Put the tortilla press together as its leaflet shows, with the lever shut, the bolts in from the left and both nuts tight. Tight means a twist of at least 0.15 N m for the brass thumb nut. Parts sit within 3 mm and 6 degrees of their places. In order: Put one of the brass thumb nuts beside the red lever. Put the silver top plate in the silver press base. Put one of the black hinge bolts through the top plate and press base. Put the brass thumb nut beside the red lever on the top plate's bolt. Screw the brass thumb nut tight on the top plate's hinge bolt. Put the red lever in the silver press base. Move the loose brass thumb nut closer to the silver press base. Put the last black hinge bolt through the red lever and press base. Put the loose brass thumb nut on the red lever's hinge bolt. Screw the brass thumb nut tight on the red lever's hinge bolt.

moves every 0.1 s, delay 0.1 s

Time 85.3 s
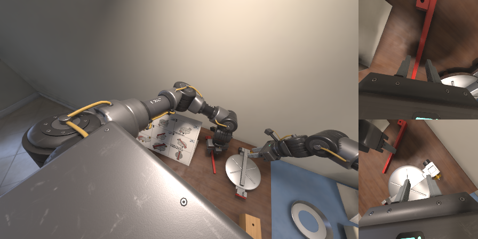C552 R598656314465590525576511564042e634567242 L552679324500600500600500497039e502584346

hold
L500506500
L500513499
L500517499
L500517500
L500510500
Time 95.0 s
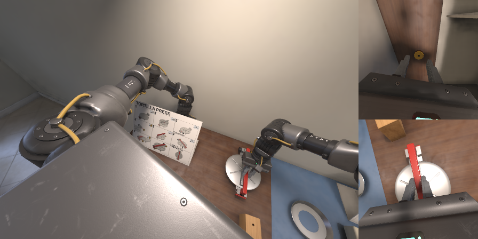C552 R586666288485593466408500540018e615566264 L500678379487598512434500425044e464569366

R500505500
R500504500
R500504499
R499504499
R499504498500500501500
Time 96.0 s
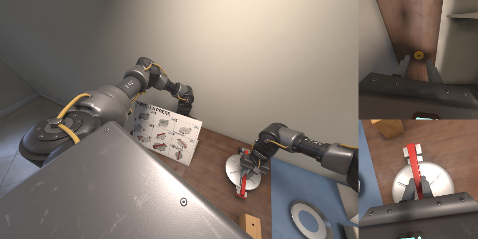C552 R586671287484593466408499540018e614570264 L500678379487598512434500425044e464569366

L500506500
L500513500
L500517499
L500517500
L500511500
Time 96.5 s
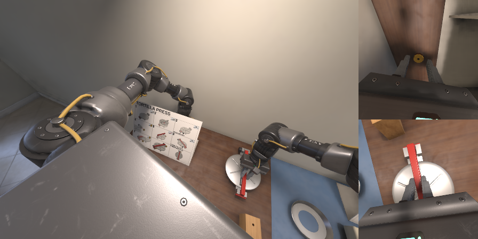C552 R586671287484593466408499540018e614570265 L500683379487598512434500425044e465572365

hold
hold
L500500500500500500460
L500500500500500500460
L500500499500500500460
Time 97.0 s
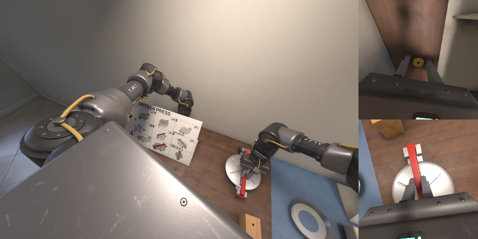C552 R586671287484593466408499540018e614570265 L500686379487598512434500425034e466574364

hold
hold
hold
R500500500500500500520 L500493500
L502485499
L510476495500501501500
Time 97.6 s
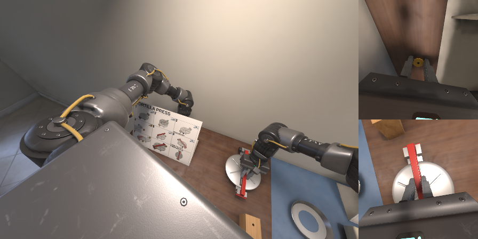C552 R586670287484593465408499540018e614570265 L500685378487598512434500425027e466574364

R500499500 L520472489500501502500
R500496500 L533474481501501503500
R501493499 L544478475501501504500
R501486499 L550480472500502505500
R501480499 L551481471500502505500
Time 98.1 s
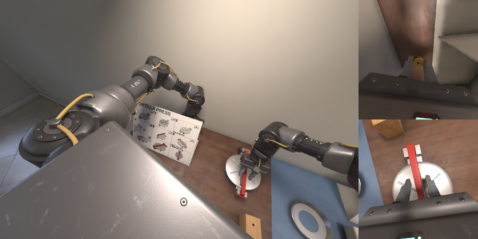C552 R586669287484593466408499540038e615569264 L513672371484598513433498426027e477567363

R500480499 L550482472501502504500e557490476
R499484500 L549484471501503503500e557487472
R499492499 L541496470501505502500e546496472
R500497500 L533510469501507499500
L522529468501510496500
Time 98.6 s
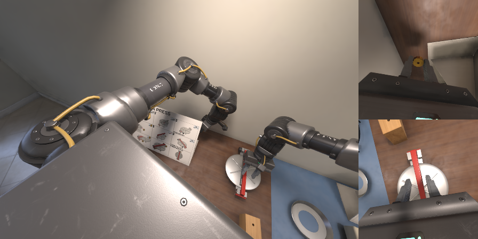C552 R585661287484593466408499540038e617563264 L539665355478596515429494430027e506563350

L513540466501513494500e508530487
L505537461501511494500e502530490
L500527456500506495500
L494511450499501497500
L488499444497497498500e506504493
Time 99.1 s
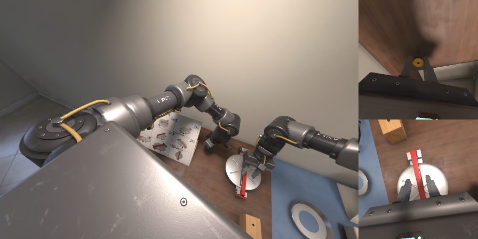C552 R586660287484593466408499540038e617563263 L546681335488597519418502443027e512576342

R500500499 L485494447497495499500
L485496453497494500500
L490502468
L495507483499498501500
L498511493
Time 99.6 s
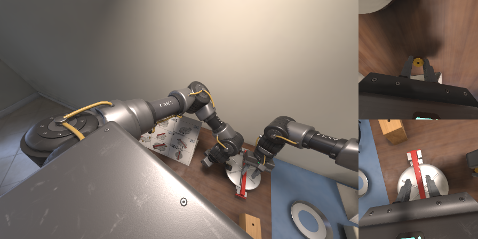C552 R585661287484593466408499540038e617563264 L540681310490598515422501438027e515580338

L499512498
L500509501
L500506500
hold
hold
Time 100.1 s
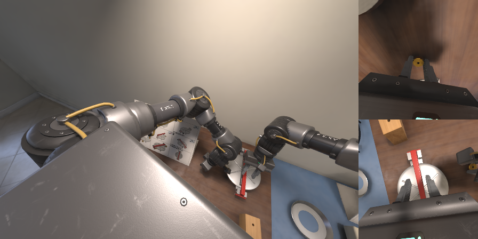C552 R585661287484593466408499540038e617563263 L539686308489598514422500437027e515584336

hold
R500498499504497503505 L500500500500500500514
R499496499509493506500 L500499500500500500511
R500494497517487509500e530492471
R500491496523482512500e537489459 L500498500
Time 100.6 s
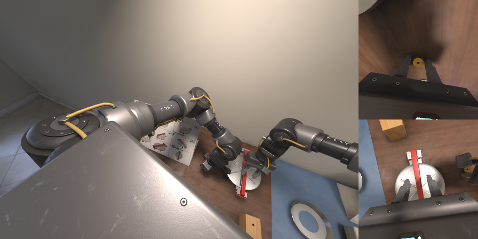C552 R585659286481594473406490532043e621562260 L539686308489598514422500437039e515584336

R499489495527480512500 L500494500
R499487495529479511500 L500488499
R499487496530479508500 L501478496500497499500e504482505
R500487497531480506500 L503469492499491497506e507471506
R500487496532480504500 L507466482496481494500e505472506
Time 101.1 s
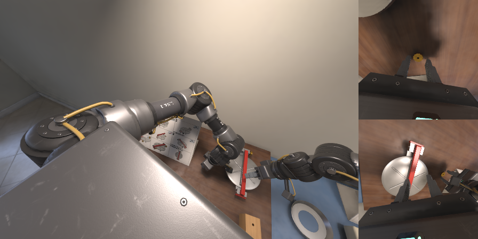C552 R585653284466593513407469483043e639560234 L540678307490599514425501434038e516579337

R500486495532480501500 L511467471494472492500e505473504
R500485495532482499500 L514471464492465491500e503483502
R500486495531485498500 L516476460491461491500
R500490496524489497500 L516485458489460493500
R501494498516493497500 L517492455488460494500
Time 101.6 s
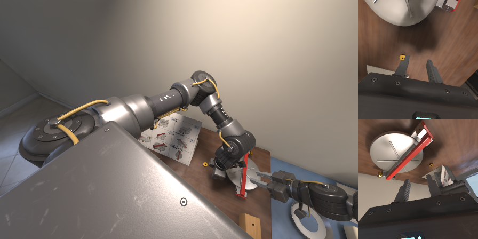C552 R585646282456575549420492441043e647566204 L547663289502600498475498403044e518569339

R500497500 L517496455487460495500
R500499501502499500500 L518498455485460497500
L518499456484461499500
L517499457484461500500
L516498458483461501500
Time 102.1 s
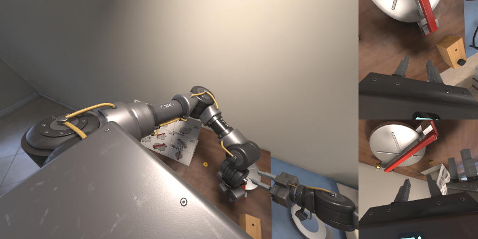C552 R585645282455571555423500437043e647568196 L556661265517596478546473416044e518581334

L516498459481461503500
R499500500 L515498461480462505500
L515498464480463506500
L515498466479464507500
L515497467478464508500
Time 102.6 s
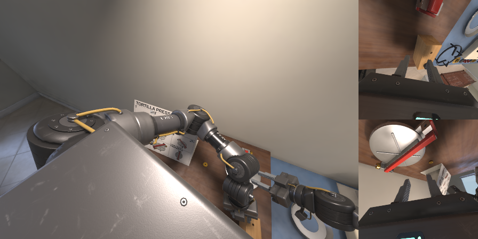C552 R585645282455571555423500437043e647568196 L565660243531587462590460481044e516597326

L514496469477465509500
L514495471477466510500
L513494474477468510500
L512494477477471510500
L509498484483479508500
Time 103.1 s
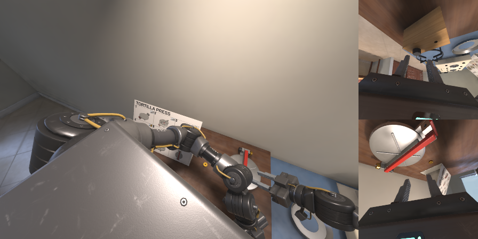C552 R585645282455571555423500437043e647568196 L573658228544575451584485552044e508615315

L506502490489486505500
L502504495494493502500
L500505499
hold
hold
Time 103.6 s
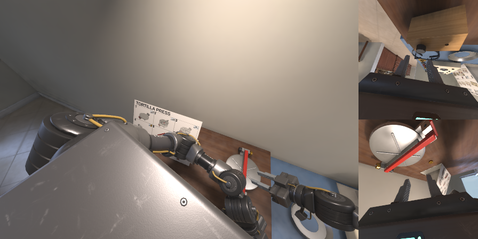C552 R585645282455571555423500437043e647568196 L575659224548571448574500568044e503622309

hold
L500507501500500500500
L500514501
L500518501
L500518501
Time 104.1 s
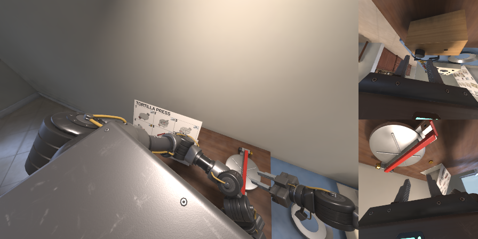C552 R585645282455571555423500437043e647568196 L575663224548571448574500568044e501623309

L500512500
hold
hold
L500501500500500500460
L500501500500500500460
L500501500500500500460
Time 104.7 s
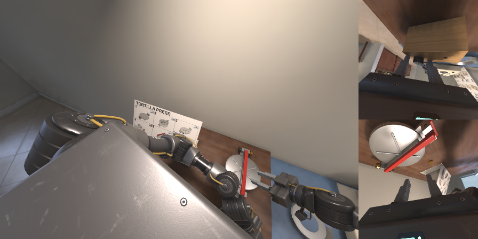C552 R585645282455571555423500437043e647568196 L575667224548570448574500568042e499625308

L500501500501500500472
hold
hold
hold
hold
R493504504 L500494500
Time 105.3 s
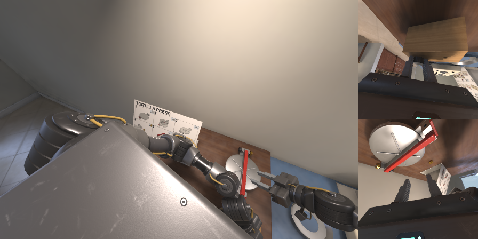C552 R585645282455571555423500437043e647568196 L575667224548571448574500568025e499625308

R484510509 L500486500
R471518517 L500473500
R461524524e488527542 L499465500
R455528527e482531548 L498462500499499501500
R453530527e477533547 L497463499497496502500
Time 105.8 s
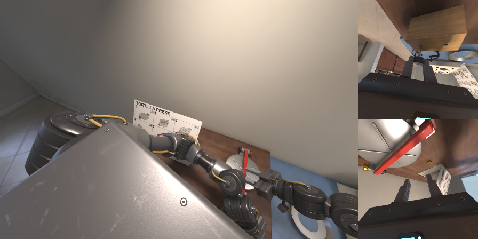C552 R574652289455571555423500436043e644576209 L575657224548571448574499568025e503622309

R453529527e473534543 L491474495491489505500
R453528526e469534541 L485487491485482509500
R453528526e466532538 L478497490479475512500
R457527525e466528533 L475503491476472513500
R467524519e471523523 L474506493476471513500
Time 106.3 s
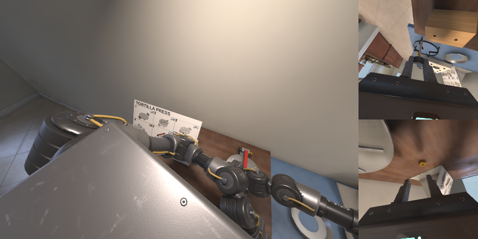C552 R548668303455571554423500436043e628595233 L569645221553566447552524582025e499626307

R479519511e480516513 L476506494477473513500
R491512505 L482505496482479510500
R499507501 L489503498489487506500
L495502499495494503500
hold
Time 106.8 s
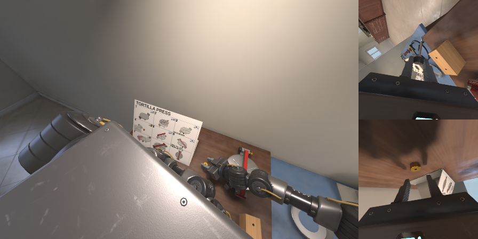C552 R538677309455571555423500437043e619602240 L558648219563559449508560579025e474640296

hold
hold
R500506499
R501513499
R501517499
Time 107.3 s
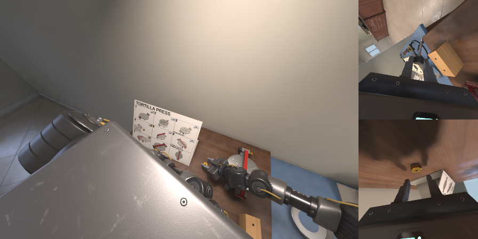C552 R538678309455571555423500437043e619603239 L558648219563559449506561579025e472641296

R501517500
R500511500
hold
hold
R500500499500500500460
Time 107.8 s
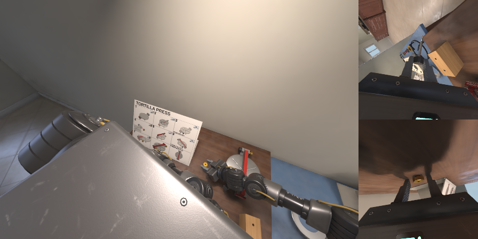C552 R539685309455571555423500436043e616607238 L558648219563559449506561579025e472641296

R500500500500500500460
R500500500500500500460
R500500500500500500466
hold
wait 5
R500493500 L495502505497495503500
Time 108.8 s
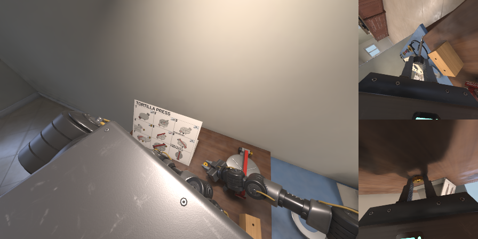C552 R539685309455571555423500436027e616607238 L558648219563559449506561579025e472641296

R500485500501499500500e507490503 L489506512493489506500
R501472499504494496500e513480506 L483510522488481510500
R503462496507488492500e517471507 L479512532483473514500
R507455494511480486500 L483513540479468516500e450502498
R510452492516472481500 L489514545478467515500
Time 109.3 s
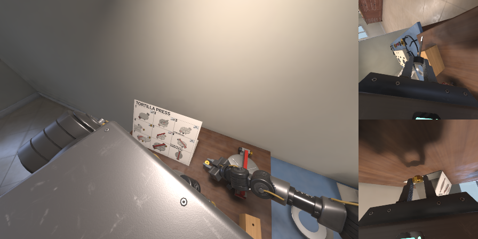C552 R539674308455570555429508430027e621599240 L551652228567560457476573564025e456643294

R511452490518468479500 L494514549478467514500
R513452489519467479500 L497514550477466513500
R516457486520467479500 L497513550476465511500
R520465482520466478500e520458487 L496513550476465510500
R527478476521466479500e522466475 L498516548476465508500
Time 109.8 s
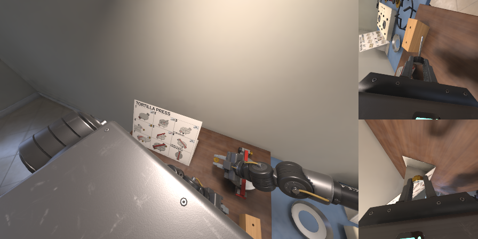C552 R546648302451570552487553416027e633575240 L547660254573563474434575499025e437642296

R535489471521466479500e523477462 L503519545476465506500
R539496468522467480500e522487452 L510525539476466505500
R540499467521467481500e518488452 L515528531477468504500
R541501466522467480500e516491447 L515525523481474502500
R540501467522467481500e512497444 L512517514487482501500
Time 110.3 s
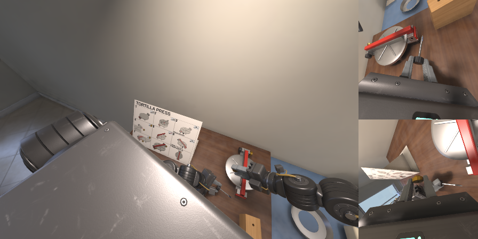C552 R564642287448570548556571456027e644562220 L550672276576565492450551430025e431642290

R537502468523467481500e508496448 L508509506493490500500
R536506470523467481500e504499453 L505503501498496500500
R529518476523467481500e501507466 L503500499
R523530481523467481500 L503500498
R517540486523467482500
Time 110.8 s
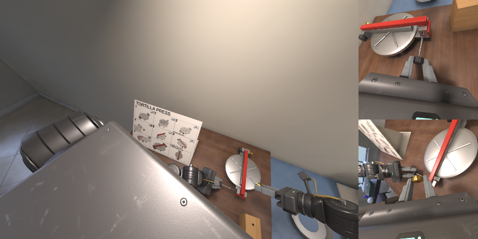C552 R584646271444570544583548529027e649562194 L554677280576565498464541416025e435643285

R513546490524467482500e495528500
R511550490525468483500e494530504
R510546490523470484500
R507536493519476487500
R504526496513483491500
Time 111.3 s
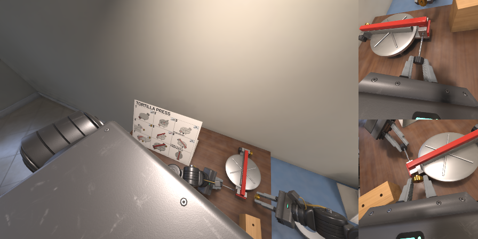C552 R592670264441569541555498584027e646574195 L555677280576565498463541416025e435643285

R500513499507491495500
R496504501
hold
R497499501500500499500
hold
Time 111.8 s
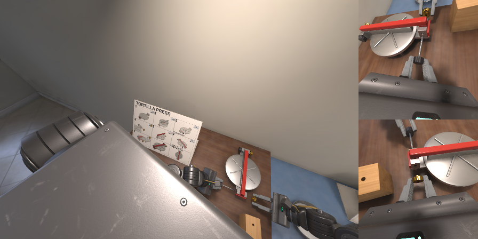C552 R592677263440569540540483590027e645578198 L555677280576565498463541416025e435643285

hold
hold
L501500500500501499500
L503501501499503497500
L504502501498504496500
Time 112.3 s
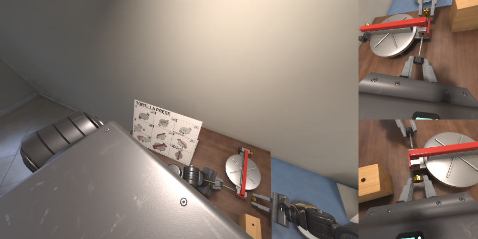C552 R591677263441570540540482590027e645578198 L555677280577564497463541417025e435643285

L504502500498503497500
L504501499
L505499498
L505498497
L505499497
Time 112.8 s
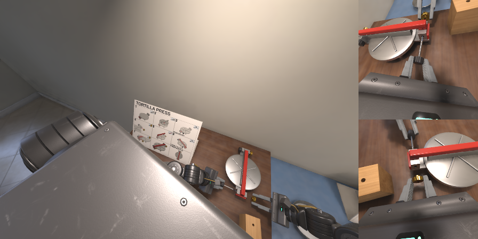C552 R591677263441570540540483590027e645578198 L558677280579561493461541417025e436643288

L504499497
L504499497
L504499497
L504499497
L504499497500501499500
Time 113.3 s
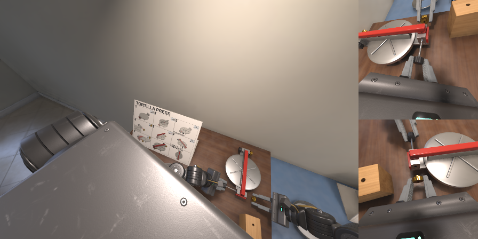C552 R591677263441570540540483590027e645578198 L560677278579561494462541417025e439644286

L505500497
L505500498500500500500
L505500498
L504500498500499501500
L504500498
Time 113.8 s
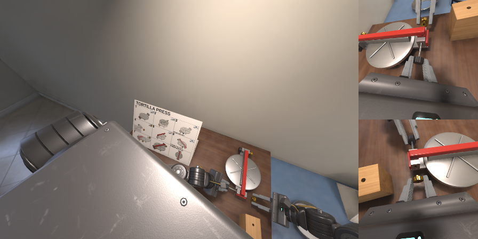C552 R591677263441570540540483590027e645578198 L563677277579561493461541417025e442644285

L504500498501499501500
L504500498501499501500
L504500498
L505500498500499501500
L505500498
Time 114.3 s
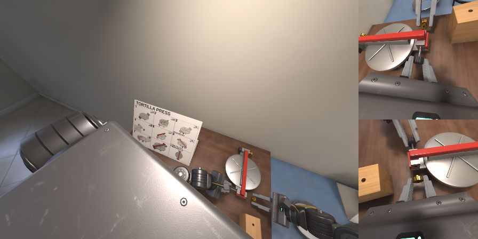C552 R591677263441570540540482590027e645578198 L565677276578562495462541417025e444645283

L505500498501499501500
L505500498
L505500498
L505501498e506500501
L505500498e506500501
